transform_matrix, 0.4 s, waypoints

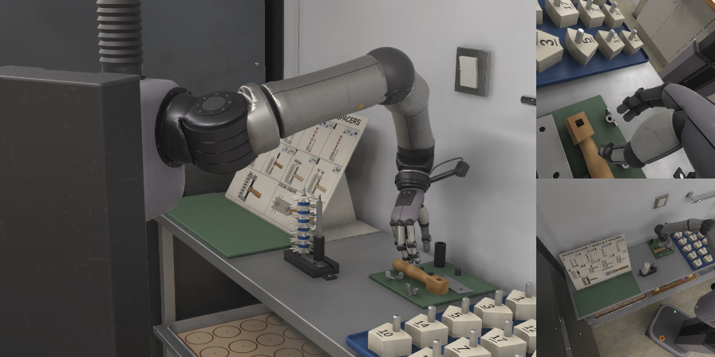R 436 -361 79, 6 -26 -96, -98 17 -11, 40, tips 13 13 104, 20 66 105, 6 65 105, -9 34 55. Base. Camera -939 -747 593, 86 44 -26, 45 -89 0
matrix: -0.191 -0.980 0.065 0.436 -0.952 0.168 -0.256 -0.361 0.240 -0.110 -0.964 0.079; gripper: 0.040; thumb: 0.013 0.013 0.104; index: 0.020 0.066 0.105; middle: 0.006 0.065 0.105; ring: -0.009 0.034 0.055
base: 0.000 0.000 0.000

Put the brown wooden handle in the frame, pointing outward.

matrix: -0.542 -0.840 -0.010 0.438 -0.809 0.525 -0.263 -0.399 0.226 -0.135 -0.965 0.059; gripper: 0.039
base: 0.000 0.001 0.000
